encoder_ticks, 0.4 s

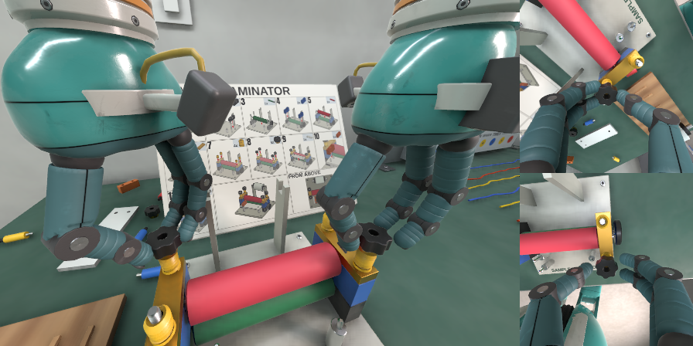R joints 138 44 -131 128 111 -38 158, 326 -107 145, 0 0 -100, 27 -96 0, 35, tips 0 -27 146, 12 25 147, -12 25 147. L joints 84 50 -68 128 -93 92 -113, 323 91 142, 0 1 -100, -88 47 0, 19, tips 0 21 145, 12 -15 146, -12 -15 146. Torso joints 479. Base. Head 0 26. Camera 201 0 265, 90 0 -44, 0 -100 0
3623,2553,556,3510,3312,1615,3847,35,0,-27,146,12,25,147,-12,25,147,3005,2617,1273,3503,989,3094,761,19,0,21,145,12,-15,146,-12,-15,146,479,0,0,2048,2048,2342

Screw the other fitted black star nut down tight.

3583,2579,598,3510,3276,1574,3575,35,0,-27,146,12,25,147,-12,25,147,3006,2617,1268,3502,995,3093,473,4,0,-5,133,12,9,135,-12,9,134,480,0,0,2048,2047,2342
